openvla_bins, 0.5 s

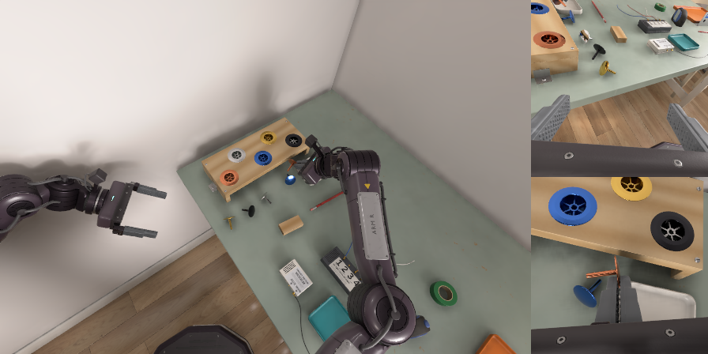R 110 -39 818, -43 -5 90, 62 -74 26, 2. L -284 95 655, 87 28 41, 7 75 -65, 110. Camera 1544, 4 -51 -86

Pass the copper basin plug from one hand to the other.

133 121 113 145 124 120 0 128 128 128 128 128 128 255
